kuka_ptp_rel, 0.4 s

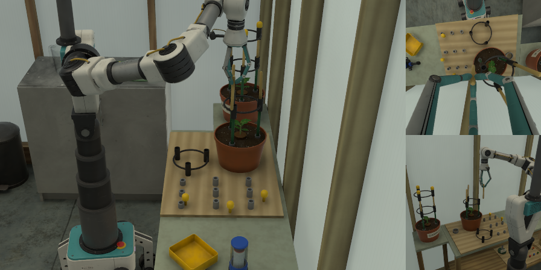R joints 112 35 -87 98 110 -103 18, 562 -130 1234, -1 -1 -100, 68 74 -1, 6, tips 0 -10 198, 7 5 198, -9 5 198. Torso joints 424. Base. Camera 255 -1845 2074, 10 85 -52, 99 -11 0

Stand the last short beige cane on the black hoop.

PTP_REL {A1 -0.25, A2 -3.16, A3 0.52, A4 -3.12, A5 -0.33, A6 -0.33, A7 0.17}
GRIP(11.7)
